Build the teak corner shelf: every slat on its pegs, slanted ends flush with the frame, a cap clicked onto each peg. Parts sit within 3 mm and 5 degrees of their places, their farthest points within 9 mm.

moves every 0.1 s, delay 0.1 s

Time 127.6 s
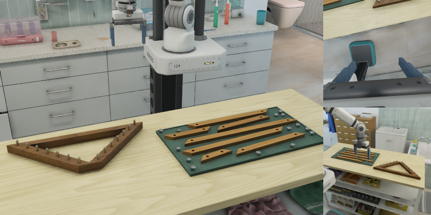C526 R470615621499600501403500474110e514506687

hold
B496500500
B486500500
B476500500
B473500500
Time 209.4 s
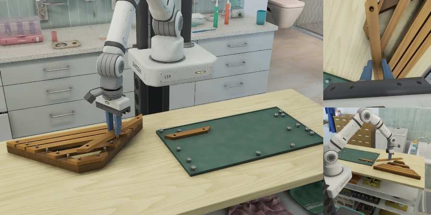C526 R461662531500600500425500566023e484541597

R464502497500521500500
R464502497500520500500
R466502498500519500500
R470503497500517500500
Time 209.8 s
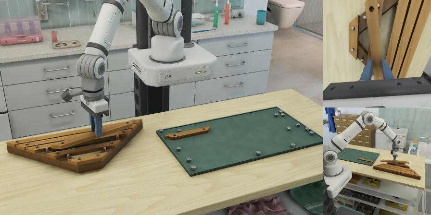C526 R447663530500600501447499585023e476545596

R479506498500512500500
R487508499500508500500
R494505499
hold
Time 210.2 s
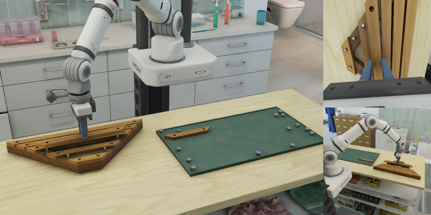C526 R437665529500600501463499593023e471549595

hold
hold
R500502500
R500504500500501500500
R500506501
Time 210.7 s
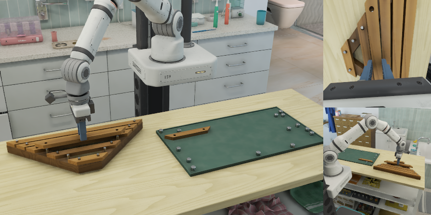C526 R437666529500600501464499593023e471550595

R500504500
R500503500
hold
R501501500
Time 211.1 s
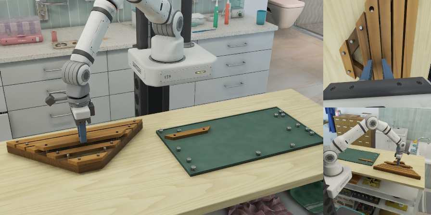C526 R437668529500600501465499594023e470551594

hold
R501501501
hold
R499500501
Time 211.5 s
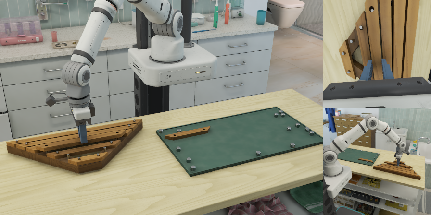C526 R437668529500600501465499594023e470551594

R499500501
R499503500
R500506500
R500507500
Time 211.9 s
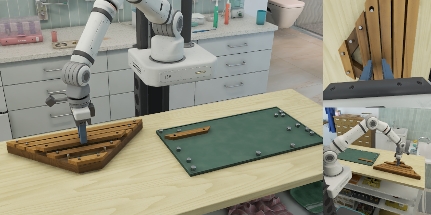C526 R437669529500600501465500594023e470552594

R500505500
R500503500
R500502500
R500502500
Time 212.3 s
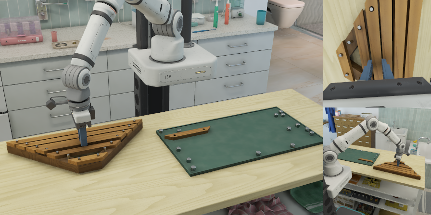C526 R437671529500600501465499594023e470553593

hold
hold
R500500500500500500510
R500500500500500500508
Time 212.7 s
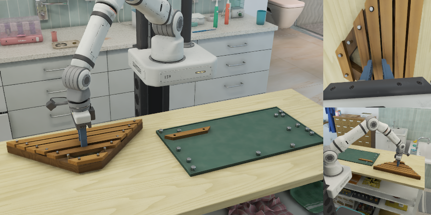C526 R437672529500600501465499594023e470553593

hold
hold
R501499500
R505492502
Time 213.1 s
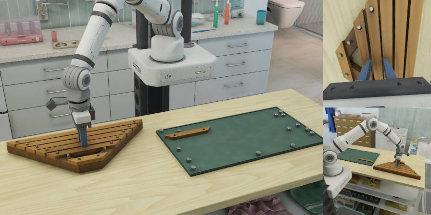C526 R437672529500600501465499594031e470553593

R511485504
R525481509
R539482513
R550486517
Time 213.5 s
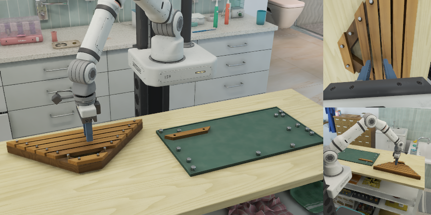C526 R444666531500600501465499594031e473548595

R555489518
R557493520500499500500
R557494520
R557497520
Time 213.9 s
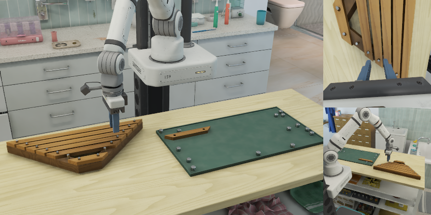C526 R465662539499600500464500593031e484537600

R557498519
R558501519
R558502519
R557503520
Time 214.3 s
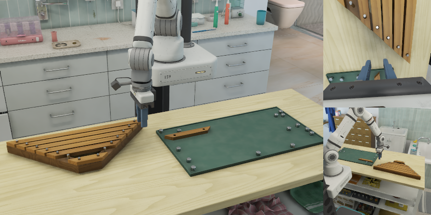C526 R488662546499600500464500593031e497530603

R556505519500499500500
R557508519
R556510519
R551513517
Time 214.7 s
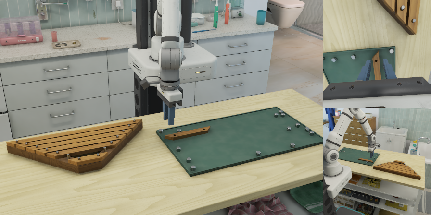C526 R511664554499600500463500593031e509527605

R543516514
R529519510
R517517506
R506511502
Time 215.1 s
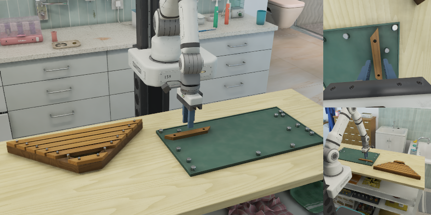C526 R527671559499600500463500593031e519529604

R502504501
hold
hold
hold
R500505500
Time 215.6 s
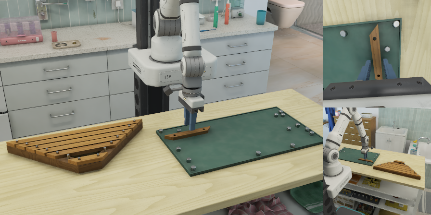C526 R528673559499600500463500593031e521531602

R500510499
R500513499
R499512500
R499509501
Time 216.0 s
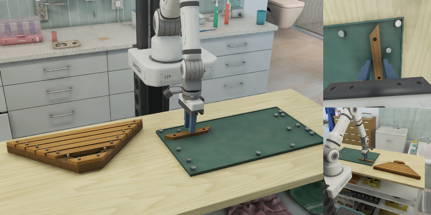C526 R528676559499600500463500593031e521533600

R500506500
hold
hold
hold
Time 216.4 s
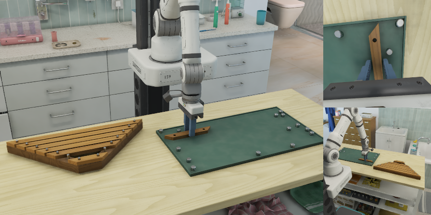C526 R528679559499600500463500593031e521535598

R500500501500499500469
hold
R500500500
hold
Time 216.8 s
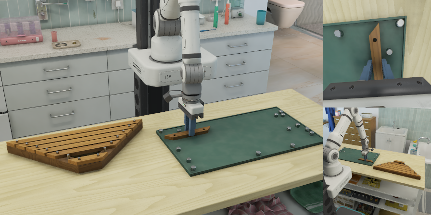C526 R528679559499600500462500593024e521535598

hold
hold
R498490500
R494480498
R482474491
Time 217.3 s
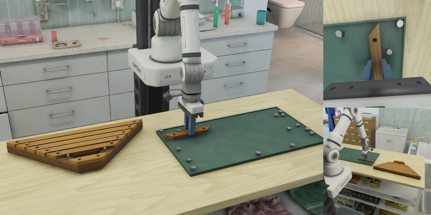C526 R527677559499600500462500593023e521535599

R468475484
R456479477501501500500
R449483474
R447488472
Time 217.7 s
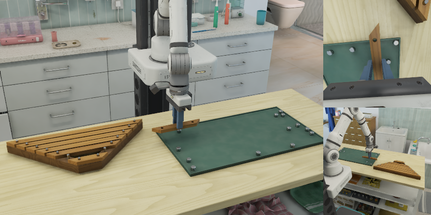C526 R514667552500600501463499593023e513530603

R446491472
R446493472
R445493472
R445495472
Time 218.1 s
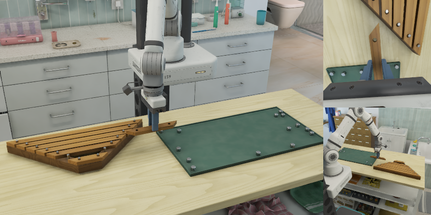C526 R492664541500600501463499593023e501532600

R445496472
R446498472
R446498472499501500500
R445500471
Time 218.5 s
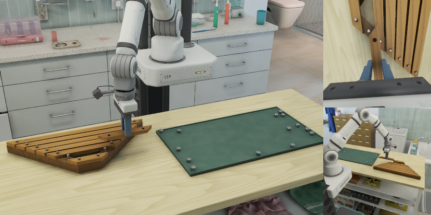C526 R470662530500600501463499593023e490539596

R446501472
R450502474
R456503477
R468506483
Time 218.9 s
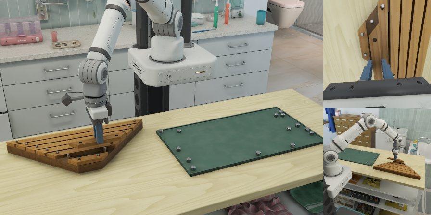C526 R449663519500600501464499593023e479550591

R480508490
R492506495
hold
hold
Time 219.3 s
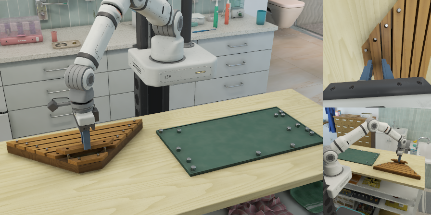C526 R442666515500600501464499593023e474558588

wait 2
R500502501
R500505501500501501500
R500506500
R500505500
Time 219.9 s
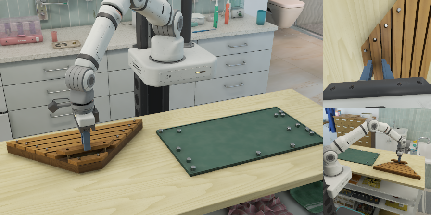C526 R442667515499600500465499594023e474558588

R500503500
hold
R500500500
R501500500
hold
R500501501
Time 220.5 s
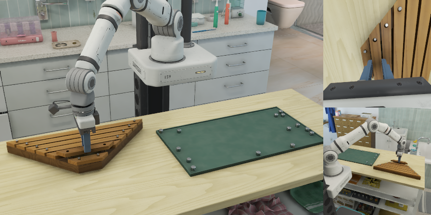C526 R442668515499600501465499594023e474559588

R499501501
hold
R499503500
R500506500
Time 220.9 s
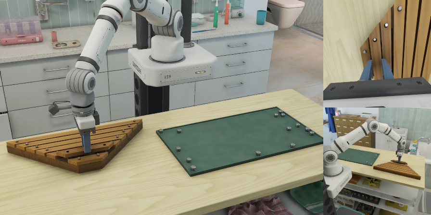C526 R442669515499600500465499594023e474559588

R500506500
R500505500
R500503500
R500503500
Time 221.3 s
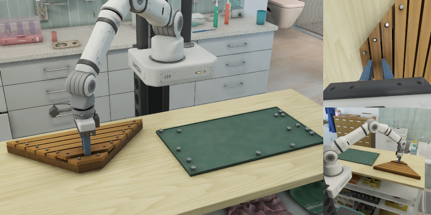C526 R442671515499600501465499594023e473560587

R500502500
hold
hold
R500500500500500500510
R500500500500500500506
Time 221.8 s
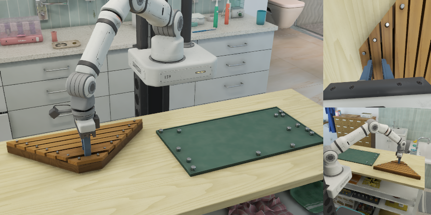C526 R442672515499600500465499594023e473561587

hold
hold
R502496501500499500500
R504489504500497500500
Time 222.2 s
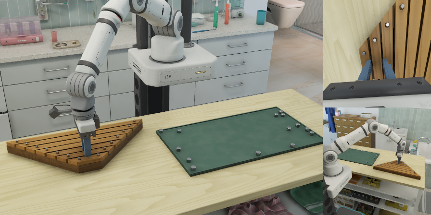C526 R442672515499600500465499594029e473561587

R510483508500493500500
R516482514500488500500
R522485518500483500500
R525489521500481500500
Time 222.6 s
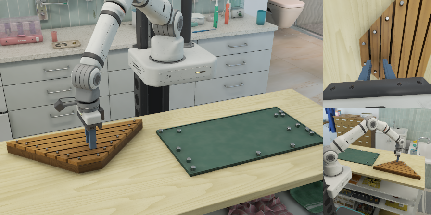C526 R447666519499600500454499589029e476555589

R527492522500480500500
R527494522500480499500
R527495522501480499500
R526496522501480500500
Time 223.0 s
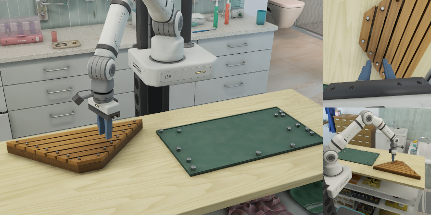C526 R457663528499600500431500573029e481544595

R526497522500480500500
R527498522500480500500
R526499522500480500500
R526500522501480500500
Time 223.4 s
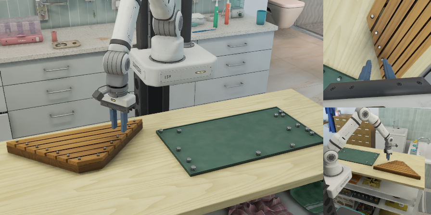C526 R468662536499600500414499551029e487537599

R527500522501480500500
R527501522500480500500
R527502522500480500500
R526503522500480499500
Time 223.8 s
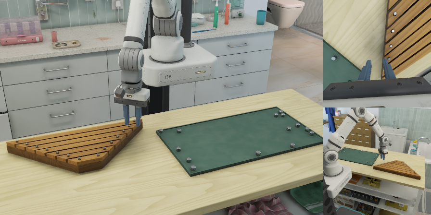C526 R479662545499600500403499525029e492531603

R526504521501480499500
R526505522501480500500
R527506522500480500500
R527508522500480500500
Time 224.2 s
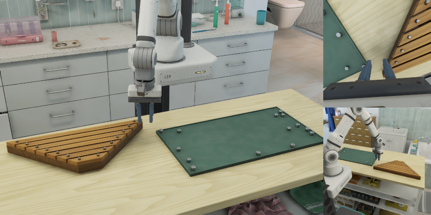C526 R489664554499600500400499497029e498528606

R525511521500481500500
R523513519500482500500
R518515515500485500500
R512516510500490500500
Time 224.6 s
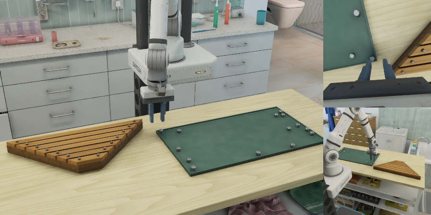C526 R499668562499600500404499471029e503527607

R507514505500495500500
R503508503
hold
hold
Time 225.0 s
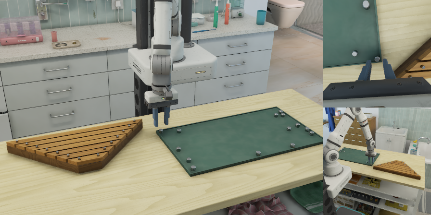C526 R502673564499600500406499465029e505529604

hold
R500506499501500500497
R499512499
R499516499
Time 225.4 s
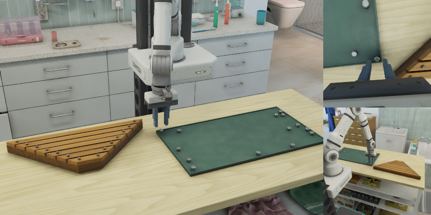C526 R502674564499600500406499465026e505530603

R500514500
R500510500
R500507500
hold
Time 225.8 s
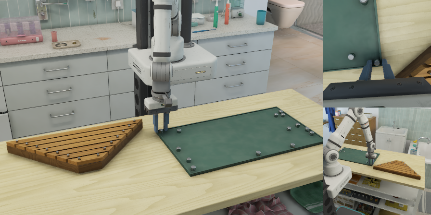C526 R502679564499600501406500465026e504534599

R500501500
hold
hold
R500500500500500500474
hold
